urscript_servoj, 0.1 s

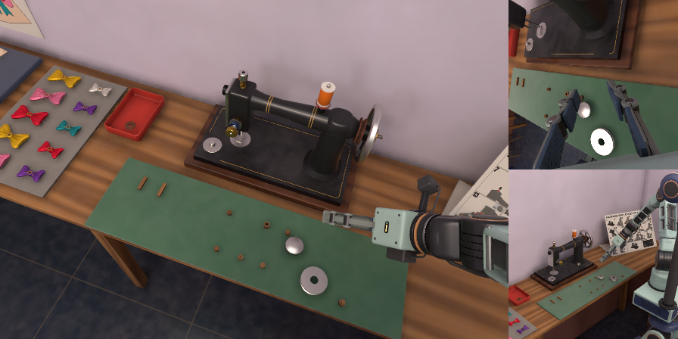R joints 54 37 28 114 37 40 -80, 498 -85 108, 32 54 -78, 37 -83 -42, 49. Torso joints 378. Base. Camera 143 31 750, 53 12 -84, 30 -95 6
servoj([0.9508, 0.6492, 0.4805, 1.9820, 0.6544, 0.6939, -1.3931])
rq_move(164)
set_torso([0.378])
set_base([0.000, 0.000, 0.0000])

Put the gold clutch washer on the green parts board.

servoj([0.9346, 0.7043, 0.4236, 1.8355, 0.6383, 0.8551, -1.2459])
